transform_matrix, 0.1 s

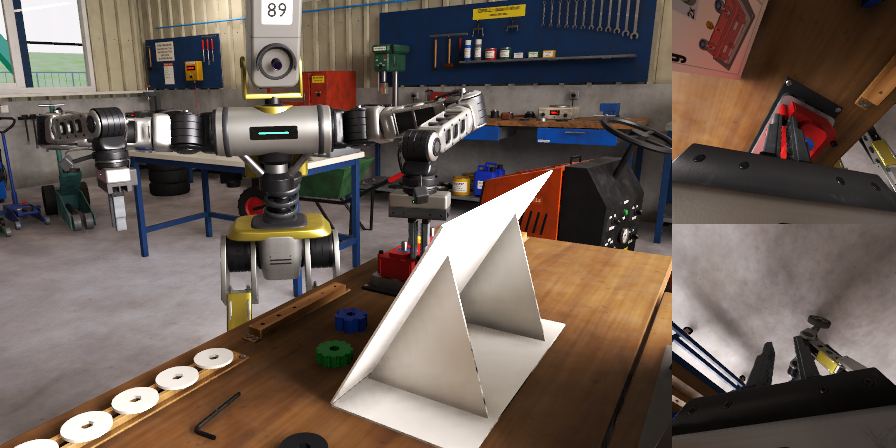R 330 -330 132, 1 0 -100, -89 -45 -1, 28. L 480 279 84, 0 0 -100, -44 -90 0, 8. Base. Camera 1502 27 412, -96 8 -25, 9 100 -2
right matrix: 0.454 -0.891 0.006 0.330 -0.891 -0.454 0.004 -0.330 -0.001 -0.008 -1.000 0.132; gripper: 0.028
left matrix: 0.900 -0.435 0.000 0.480 -0.435 -0.900 0.002 0.279 -0.001 -0.001 -1.000 0.084; gripper: 0.008
base: 0.000 0.000 0.000

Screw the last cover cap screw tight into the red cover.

right matrix: 0.454 -0.891 0.006 0.330 -0.891 -0.454 0.004 -0.330 -0.001 -0.007 -1.000 0.132
left matrix: 0.900 -0.435 0.000 0.481 -0.435 -0.900 0.002 0.280 -0.001 -0.001 -1.000 0.083; gripper: 0.018
